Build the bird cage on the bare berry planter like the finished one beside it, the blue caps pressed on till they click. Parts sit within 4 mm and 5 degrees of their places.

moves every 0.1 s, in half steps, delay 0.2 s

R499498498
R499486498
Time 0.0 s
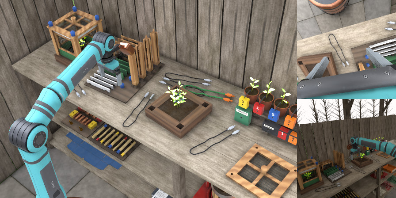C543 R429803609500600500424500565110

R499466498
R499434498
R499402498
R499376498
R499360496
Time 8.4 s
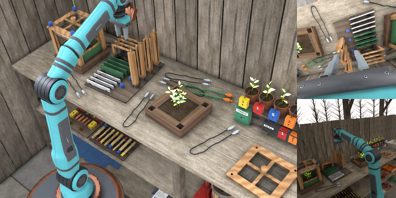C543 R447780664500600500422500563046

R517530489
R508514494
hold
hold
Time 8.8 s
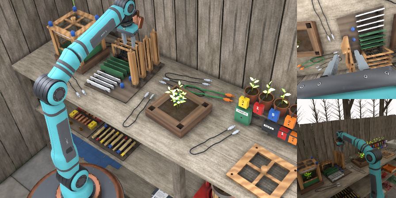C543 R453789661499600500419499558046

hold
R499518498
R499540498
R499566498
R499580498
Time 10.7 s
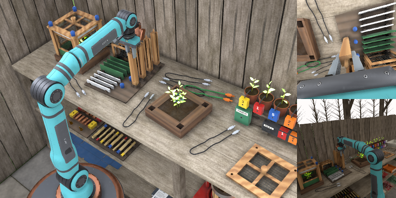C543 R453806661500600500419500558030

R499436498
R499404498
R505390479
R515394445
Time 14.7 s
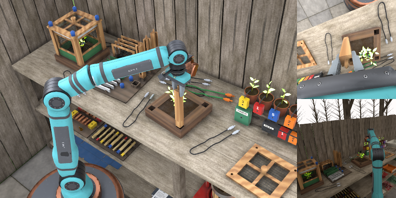C543 R512793566500600501430499571030

R497512500
R497512500
R497512500
R494514500500498500500
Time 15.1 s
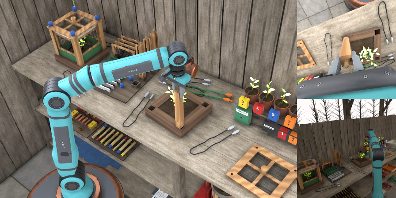C543 R512795566500600500429500571030

R497514500
R494514500
R497512500
R497512500
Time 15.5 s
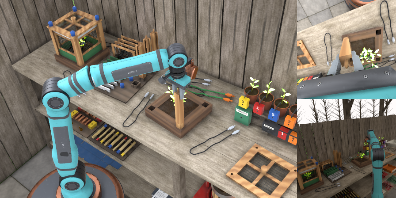C543 R512798566500600500429500570030

R497512500
R497512500
R497512500
R497512500
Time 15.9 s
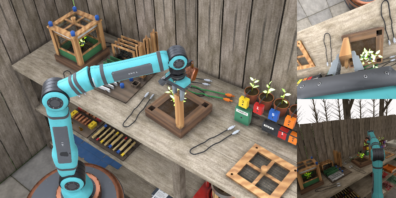C543 R512800566500600500429500570030

R497514500
R496514499
R496512499
R494512500
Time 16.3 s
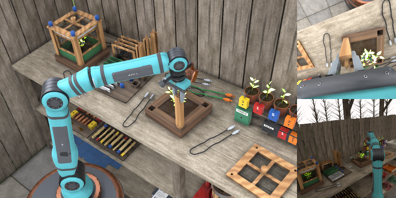C543 R512803566500600500429500570030

R497510500
hold
hold
hold
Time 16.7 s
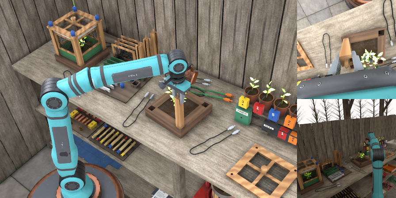C543 R512805566500600500429500570030

hold
R497498500500500500516
hold
hold
hold
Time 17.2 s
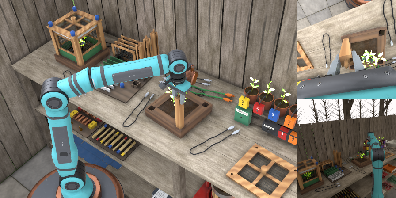C543 R512805566500600500429500570046

R496492499
R496474499
R497448500
R496414501
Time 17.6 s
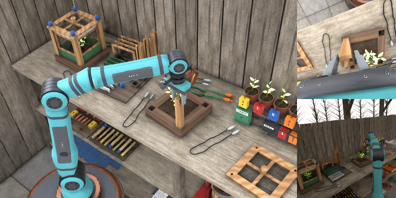C543 R512805566500600500429500570046

R493390510
R480386537
R466400571
R450428603
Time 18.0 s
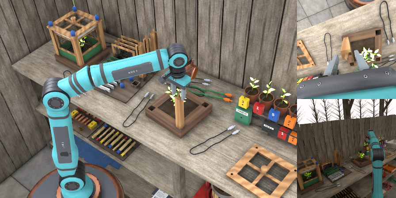C543 R512793567500600500429500570046

R440454624500498500500
R436476634
R434488638500498500500
R435496639
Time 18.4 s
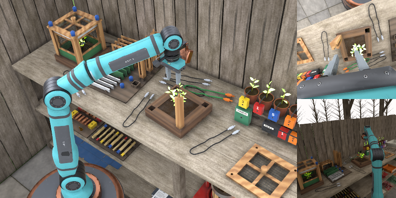C543 R505781582500600500429500570046

R436500641
R436502640501498501500
R436504640
R434508639501494501500
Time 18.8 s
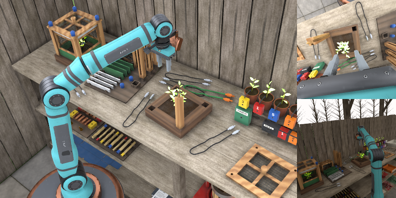C543 R495781604500600499428501570046

R436510639501492499500
R435514638501490499500
R436514640503490500500
R437516640501490501500
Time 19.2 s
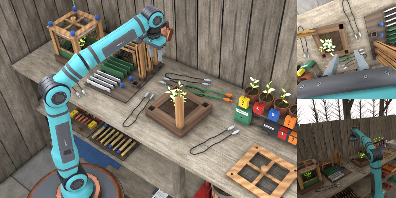C543 R485782626500600499426501567046

R438516639501490502500
R438516640
R437516637503492500500
R439516634503494500500
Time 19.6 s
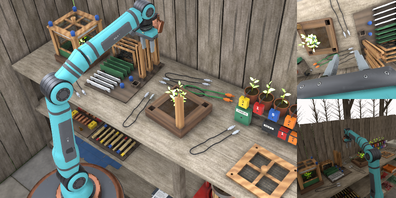C543 R477784645500600499423501564046

R445514623503492500500
R455516598500494500500
R468514570500494500500
R481508539
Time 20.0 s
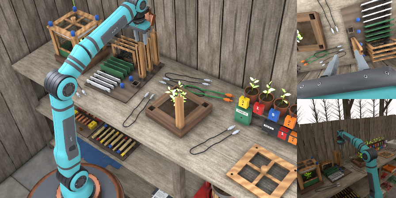C543 R466787669500600500420500560046

R490504517
hold
hold
hold
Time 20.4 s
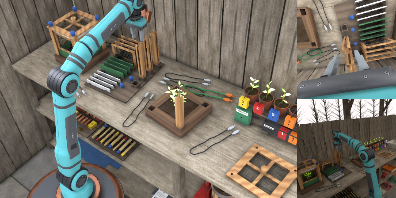C543 R463789676500600500419501558046

hold
hold
hold
R502498496
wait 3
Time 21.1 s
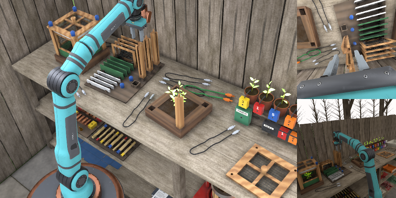C543 R464789676500600500419500558046

hold
R498518497
R498540497
R498566497
R499580498
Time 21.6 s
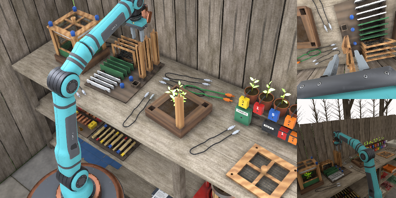C543 R464790676500600500419500558046

R499576498
R499562498
R499536498
R499516498
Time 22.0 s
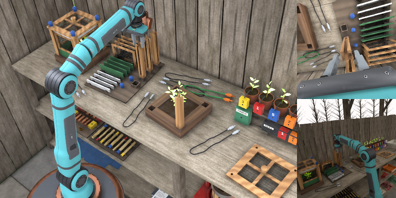C543 R464803676500600500419500558046

R499504498
hold
hold
hold
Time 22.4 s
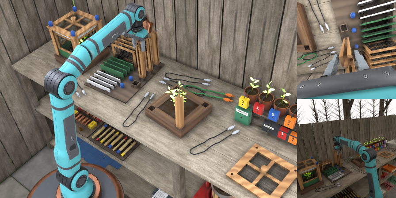C543 R464806676500600500419500558046

R499498498500500500472
hold
hold
hold
R499488498
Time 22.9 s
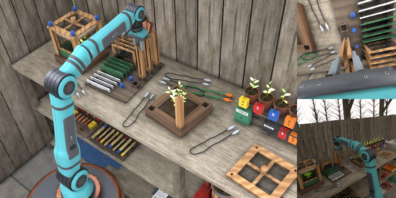C543 R464806676500600500419500558030

R499468498
R499438498
R499406498
R515390487
R544392468500504500500
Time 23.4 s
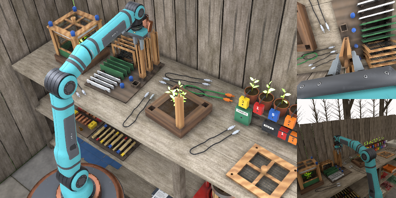C543 R464801676500600500419500558030

R575414446500508500500
R598440431500510500500
R613464421500510500500
R619480418500508500500
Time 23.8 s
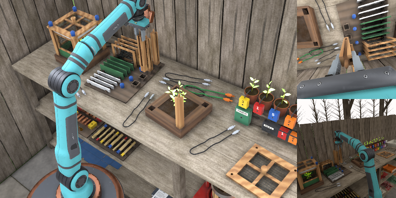C543 R471785671500600500420500560030

R622490416500508500500
R621496417500508500500
R621498418499510498500
R621498416499510498500
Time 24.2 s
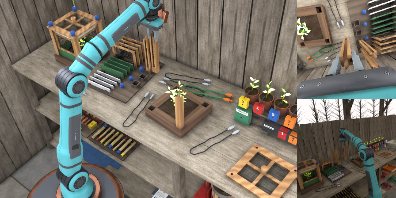C543 R490782659500600500423499564030

R622500418
R622500417
R621504416500498500500
R617506414500492500500
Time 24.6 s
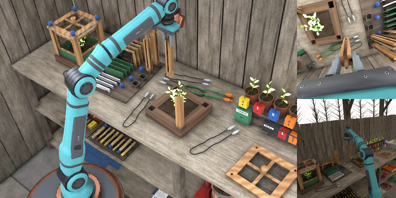C543 R509782646500600500426500568030

R610510407
R600512399
R590514390499500498500
R578518380499506498500
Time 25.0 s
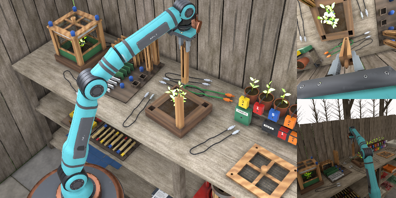C543 R528784632499600500424499565030

R569520377499510498500
R559524379499510498500
R545530397499510499500
R531532425
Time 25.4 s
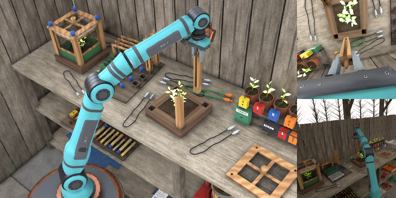C543 R542787613500600500426500568030

R517526454500506500500
R506514477
hold
R499500499
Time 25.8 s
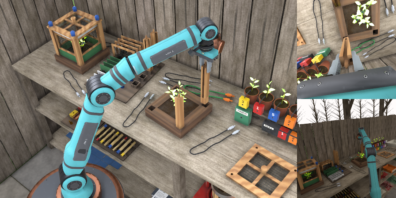C543 R547792602500600500429500571030

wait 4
R494496500
R493496501
hold
R496494501
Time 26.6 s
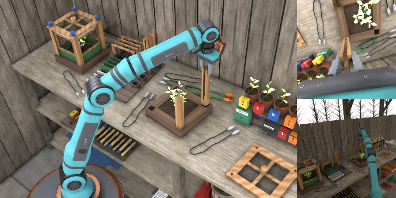C543 R547793601500600500430500571030

hold
hold
hold
R497498500
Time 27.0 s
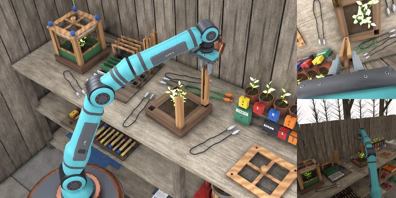C543 R547793601500600500430500571030

R499500499
R499504499
R499506499
R497510500
R497510500
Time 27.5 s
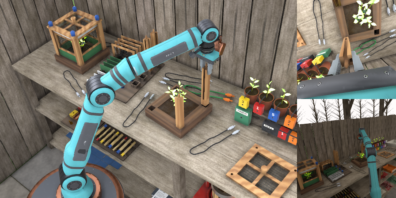C543 R547793601500600500430500571030

R497512500
R497512500
R497512500
R497512500
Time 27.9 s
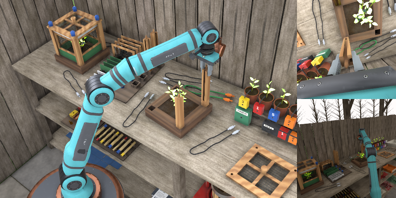C543 R547796601500600500430500571030

R497512500
R496512499
R496512499
R496512499
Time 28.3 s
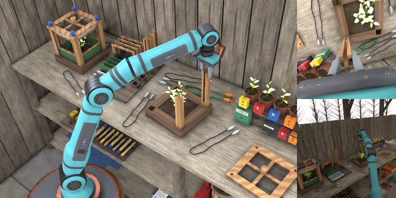C543 R548799601500600500430500571030

R497510500
R497512500
R497512500
R497512500
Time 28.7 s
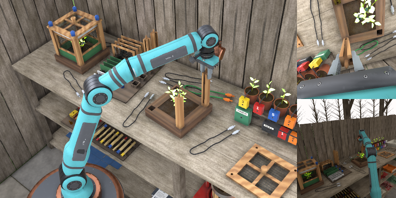C543 R547801601500600500430500571030

R497512500
R497512500
R497512500
R497512500
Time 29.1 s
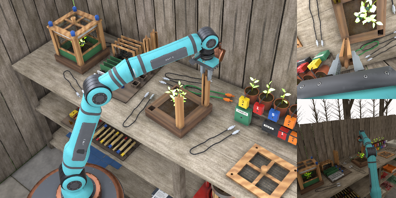C543 R547803601500600500430500571030

R497508500
hold
hold
R496498499
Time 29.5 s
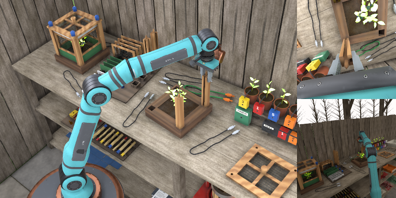C543 R548805601500600500430500571030

hold
hold
R497498500500500500516
hold
hold
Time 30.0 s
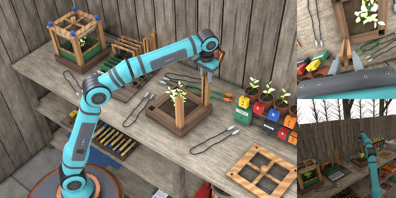C543 R547805601500600500430500571042

hold
R497490500
R497474500
R497448500
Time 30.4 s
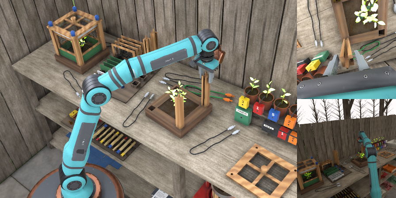C543 R547805601500600500430500571046

R494414500
R490390507
R473384530500498500500
R454394558500496500500
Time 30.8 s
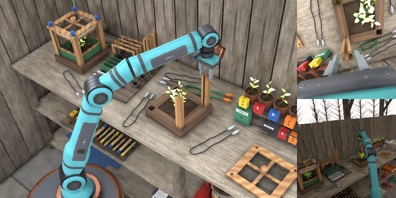C543 R547795601500600500430500571046

R431422587500492500500
R418450604500492500500
R409474613500492500500
R408490615500494500500
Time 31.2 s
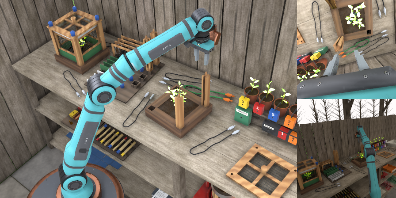C543 R539781613500600500427500569046

R407500617500494500500
R406504616500494500500
R406506617500494500500
R405504616501494499500
